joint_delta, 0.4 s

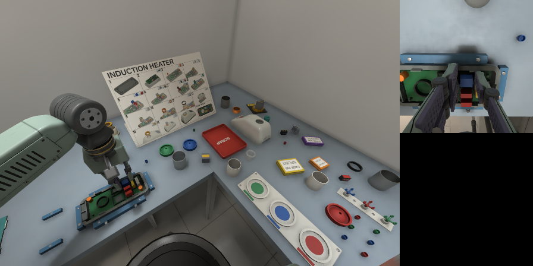R joints -88 101 70 131 68 98 119, 539 119 47, 0 0 -100, 26 -96 0, 25. Torso joints 583. Base. Camera 234 -27 467, 69 -24 -68, -32 -95 0

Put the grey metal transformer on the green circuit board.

R506513474487474514502515 B500500500
